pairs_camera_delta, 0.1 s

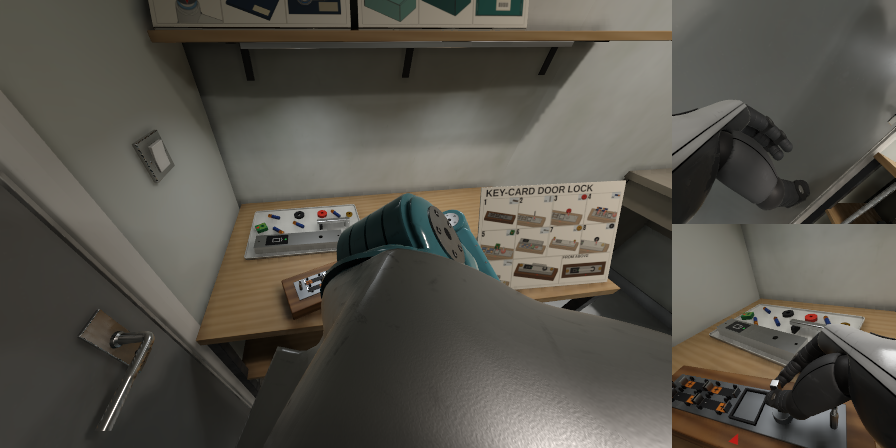R 101 80 646, -69 70 17, -40 -57 72, 0, tips 15 37 124, 16 56 125, 6 44 63. L -121 675 143, -10 -50 86, 99 -6 8, 38, tips 15 -20 124, 21 -74 125, 4 -74 125. Base. Head -76 40. Camera 1396, 0 -76 -65

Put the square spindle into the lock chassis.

R: position x=+1 y=+0 z=+0 grip=+1 thumb thumb_x=+0 thumb_y=+0 thumb_z=+0 index index_x=+0 index_y=+2 index_z=+0 middle middle_x=+0 middle_y=+0 middle_z=+0 | L: grip=+1 thumb thumb_x=+0 thumb_y=+1 thumb_z=+0 index index_x=+0 index_y=+0 index_z=+0 middle middle_x=+0 middle_y=+0 middle_z=+0 | base forward=+0 left=+0 turn_left=+0.0
